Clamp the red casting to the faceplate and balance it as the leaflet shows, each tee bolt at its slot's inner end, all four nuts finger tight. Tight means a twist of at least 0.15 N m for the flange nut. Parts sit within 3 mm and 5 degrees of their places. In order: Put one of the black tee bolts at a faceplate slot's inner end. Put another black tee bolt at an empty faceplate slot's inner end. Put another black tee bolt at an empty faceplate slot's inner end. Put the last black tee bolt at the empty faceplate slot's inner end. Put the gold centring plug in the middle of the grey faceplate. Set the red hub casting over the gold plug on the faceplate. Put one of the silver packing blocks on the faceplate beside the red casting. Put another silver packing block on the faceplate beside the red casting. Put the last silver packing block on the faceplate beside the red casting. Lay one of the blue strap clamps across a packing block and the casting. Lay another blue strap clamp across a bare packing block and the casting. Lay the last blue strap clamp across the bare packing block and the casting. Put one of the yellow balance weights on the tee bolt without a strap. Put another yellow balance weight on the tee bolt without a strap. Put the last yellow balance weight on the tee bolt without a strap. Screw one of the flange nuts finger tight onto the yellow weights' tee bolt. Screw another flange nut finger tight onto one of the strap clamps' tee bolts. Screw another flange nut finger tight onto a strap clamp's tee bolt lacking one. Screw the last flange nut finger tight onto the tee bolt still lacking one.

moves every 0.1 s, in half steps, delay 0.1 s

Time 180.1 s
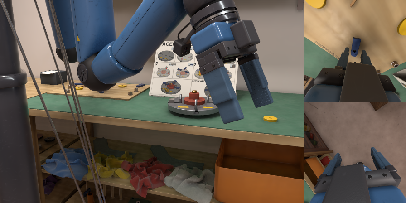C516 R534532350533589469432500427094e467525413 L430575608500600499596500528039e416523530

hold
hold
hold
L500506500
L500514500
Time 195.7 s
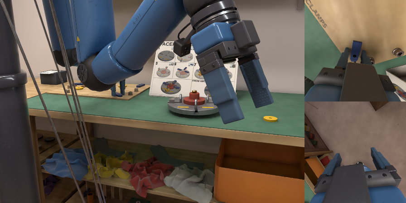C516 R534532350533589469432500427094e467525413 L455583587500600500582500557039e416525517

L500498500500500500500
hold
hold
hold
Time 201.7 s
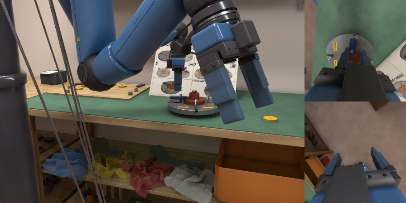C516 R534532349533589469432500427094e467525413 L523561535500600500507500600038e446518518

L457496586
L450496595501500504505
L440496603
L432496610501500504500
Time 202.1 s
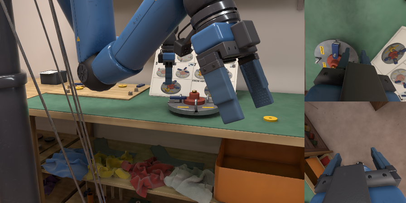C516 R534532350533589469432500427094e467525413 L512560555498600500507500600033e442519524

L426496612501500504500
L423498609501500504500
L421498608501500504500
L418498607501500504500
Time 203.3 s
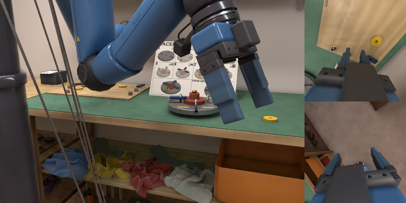C516 R534532350533589469432500427094e467525413 L455560621492600500507501600033e428514550

L390504579501500504500
L388504573
L386504572501500504500
L384504568
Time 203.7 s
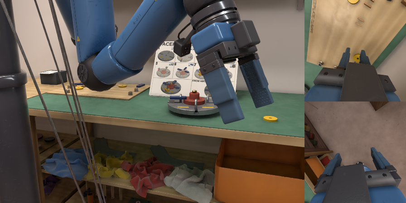C516 R534532350533589469432500427094e467525413 L430561638490600500507501600033e421508562

L384506562501502504500
L387506557
L400504547503500503500
L420504536
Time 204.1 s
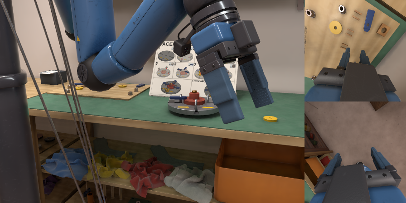C516 R534532350533589469432500427094e467525413 L405563652488599500507501600033e411500573

L441502526501500504500
L458500518
L471500513
L481502507
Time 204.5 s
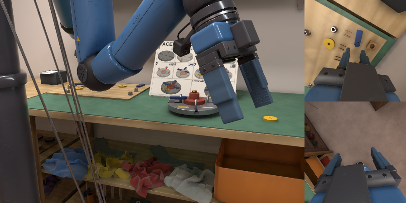C516 R534532350533589469432500427094e467525413 L392564657487599500507501600033e407494578

L483500506
L483500506
L485500506
L487502505
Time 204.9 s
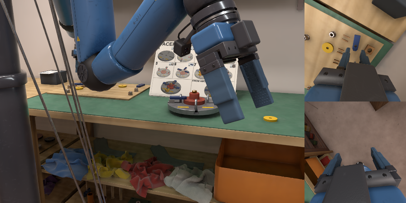C516 R534532350533589469432500427094e467525413 L389564658486599501507500600033e405492580

L492502503
hold
L500498500
hold
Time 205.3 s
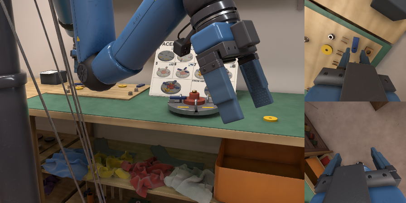C516 R534532350533589469432500427094e467525413 L387564659486599501507500600033e404491580

L500500500
R500510500e500510500 L500510500e500512500
R500526500e500528500 L500526500e500528500
R500540500e498540501 L500540500e500540500
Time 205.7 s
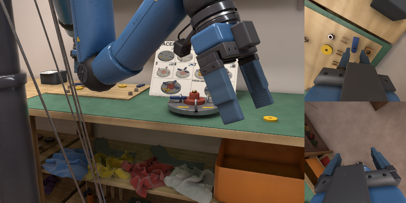C516 R534534350533589469432500427094e467528413 L387566659486599501507500600033e404494580

R500544500e498542501 L500544500e500542500
R500538500e502540499 L500536500e499542498
R500522500e501528497 L500522500e499530498
hold
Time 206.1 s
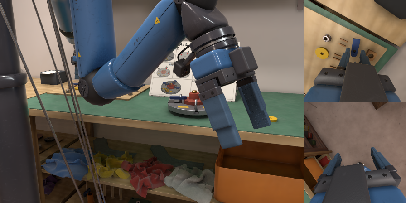C516 R534543350533589469432500427094e467536413 L387575659486599501507500600033e404502580

R499500498
hold
hold
hold
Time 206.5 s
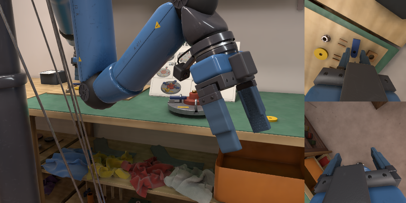C516 R534543349533589469432500427094e467536413 L387575659486599501507500600033e404502580

L500506500
L500514500
L500524500
L500528500
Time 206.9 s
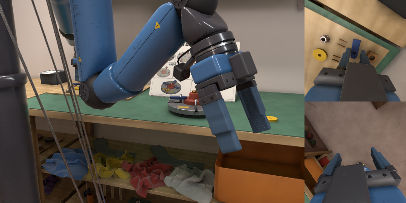C516 R534543350533589469432500427094e467536413 L387578659486599501507500600033e404501581

L498524501
L499516498
L500508500
L500502500
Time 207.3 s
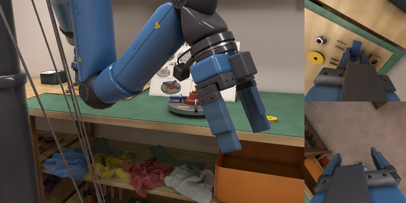C516 R534543350533589469432500427094e467536413 L387582659486599501507500600033e404498583

hold
L499500498500500500467
hold
hold
hold
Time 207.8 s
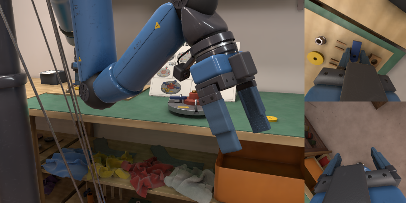C516 R534543350533589469432500427094e467536413 L387582659486599501507500600033e404499583

hold
hold
hold
hold
L502482499
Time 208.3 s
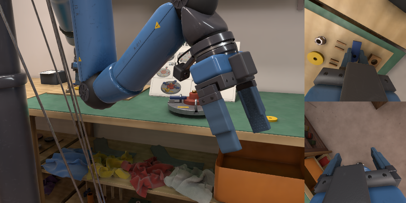C516 R534543350533589469432500427094e467536413 L387582659486599501507500600024e404499583

L507466495500504500500
L525462482500514500500
L545464466500524500500
L561470452500532500500
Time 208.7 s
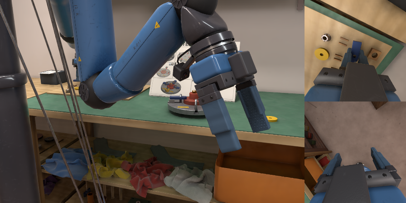C516 R534543350533589469432500427094e467536413 L392575655487599503517500598024e407509574

L569480445500536500500
L582486438498542501500
L590486433498548501500
L599486427500552500500
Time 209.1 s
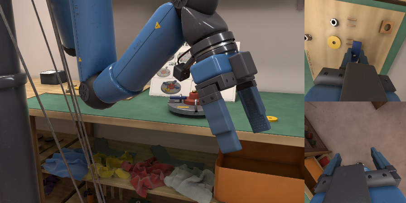C516 R534543350533589469432500427094e467536413 L410571642487599507547500588024e414522558

L603486421500554500500
L606484418498556501500
L609484419498558501500
R500500500 L609486419497558499500
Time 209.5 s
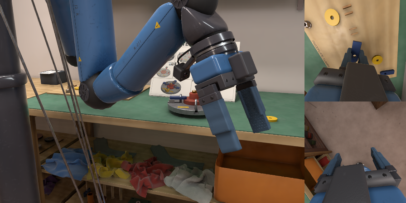C516 R534543349533589469432500427094e467536413 L433567624491599512579500561024e420530542

L607486420497556499500
L607486420499556498500
L609486419499556498500
L608488417500556500500
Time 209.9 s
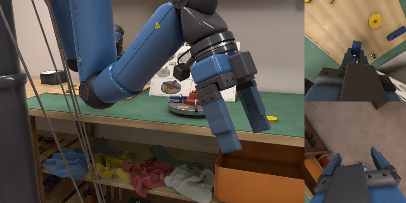C516 R534543350533589469432500427094e467536413 L456564606497599514597500523024e424533531

L608488417500558500500
L608488417497558499500
L609488419499556498500
L609490419499556498500
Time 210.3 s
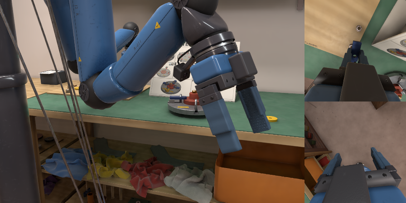C516 R534543350533589469432500427094e467536413 L480561588503599515598500480024e427533526

L610490417499558498500
L610490417499558498500
L610490417500558500500
L610490417498556501500
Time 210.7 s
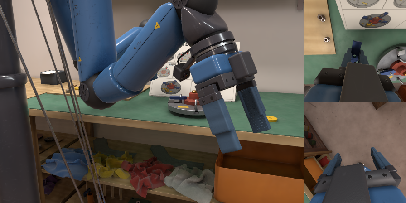C516 R534543350533589469432500427094e467536413 L503559570508599512580501440024e436532524

L609490415498556501500
L609492415497558499500
L609492415499558498500
L607492416499556498500
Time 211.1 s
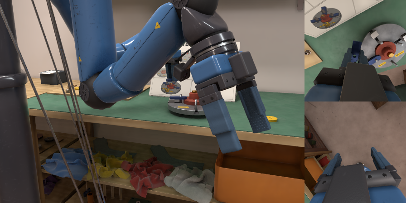C516 R534543350533589469432500427094e467536413 L527558551512599507548501412024e449527522

L609492415499556498500
L603492420499554498500
L596494424500552500500
L579508437499542498500
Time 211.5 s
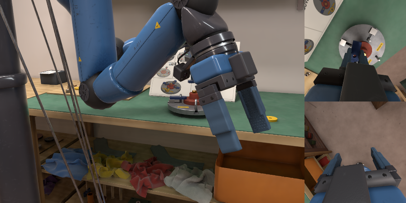C516 R534543350533589469432500427094e467536413 L549557534513599502509501400024e465519519

L561524452499532498500
L536532472499520498500
L515530488
L503522497
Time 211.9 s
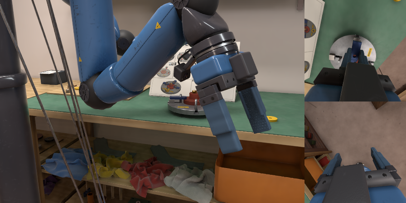C516 R534543350533589469432500427094e467536413 L557563527514599499493500400024e471515517

L500512500
L500504500
hold
hold
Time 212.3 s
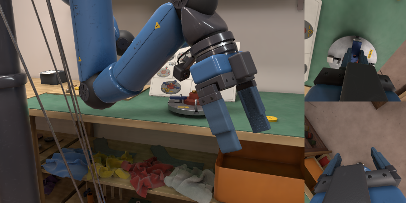C516 R534543350533589469432500427094e467536413 L557565527514599499493500400024e470515517

L500504500
L497508499
L497510499
L500510500
L500508500
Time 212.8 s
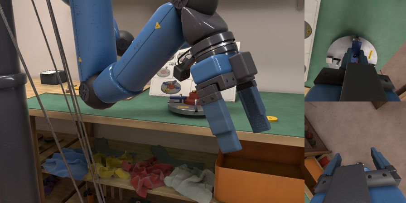C516 R534543350533589469432500427094e467536413 L557567527514599499493500400024e470515517

L500504500
L498502501
hold
hold
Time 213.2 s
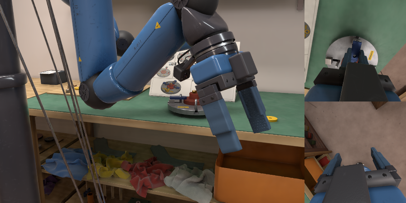C516 R534543350533589469432500427094e467536413 L557568527514599499493500400024e470515517

hold
L500508500
L500516500
L500516500
L499514498
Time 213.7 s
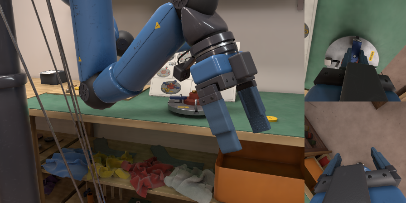C516 R534543350533589469432500427094e467536413 L557570527514599499493500400024e470515517

L499508498
hold
hold
L500500500500502500515
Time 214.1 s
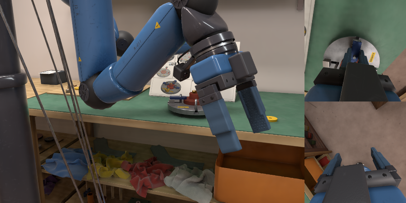C516 R534543350533589469432500427094e467536413 L557572527514599499493500400024e470516517

L500500500500500500510
L500500500500500500500
hold
hold
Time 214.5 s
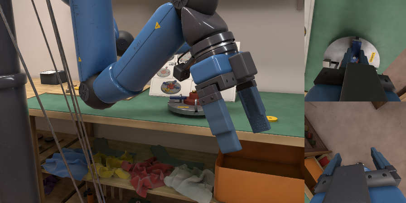C516 R534543350533589469432500427094e467536413 L557572527514599499493500400035e470515517

hold
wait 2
L498482501
L498462501
L496440501
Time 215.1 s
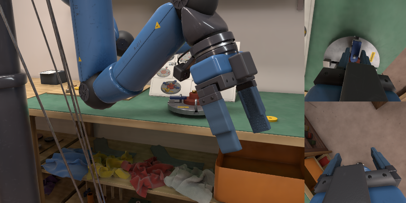C516 R534543350533589469432500427094e467536413 L557569527514599499493500400034e470516517

L489428504500498500504
L466442511500494500500
L438468517500488500500
L419488523500486500500
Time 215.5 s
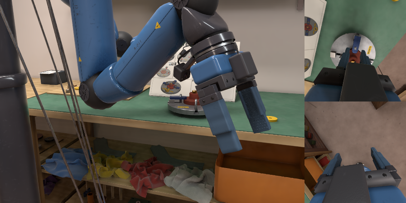C516 R534543349533589469432500427094e467536413 L552556528515599500496500400038e465519517

L409498529500484500500
L395504534499480498500
L383506541501478497500
L378508549501474497500
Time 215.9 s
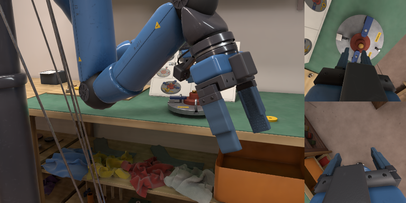C516 R534543350533589469432500427094e467536413 L531556535517599502510500400038e446529518

L380508555500472496500
L382508563501470497500
L386510572502468499500
L394512582501466502500
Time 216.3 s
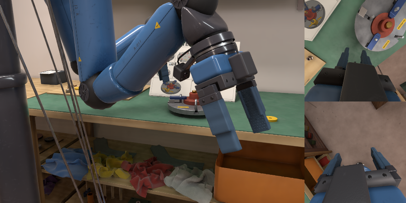C516 R534543350533589469432500427094e467536413 L505557548519598506531500405038e426535516

L404514593499464503500
L417514605500464504500
L431516615500464504500
L447518622498464505500
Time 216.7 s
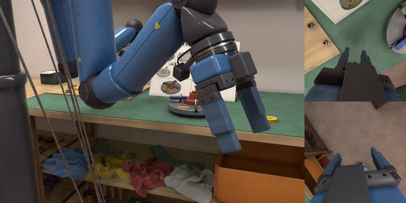C516 R534543349533589469432500427094e467536413 L485560569515598510555500416038e421535518

L462518627498466505500
L476518630498468505500
L485518633499470503500
L492518635501470502500
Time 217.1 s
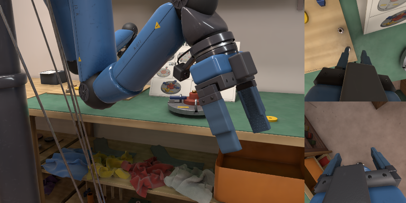C516 R534543350533589469432500427094e467536413 L478564597510599510574499433038e429532533

L500518634501472502500
L507516629501476502500
L511514622502478499500
L512518607502480499500
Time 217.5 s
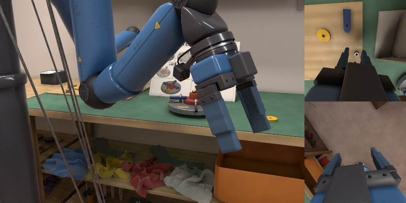C516 R534543350533589469432500427094e467536413 L478567626507599511586500448038e436521553

L510524586502486499500
L507528553502492499500
L502530523502496499500
L500520506
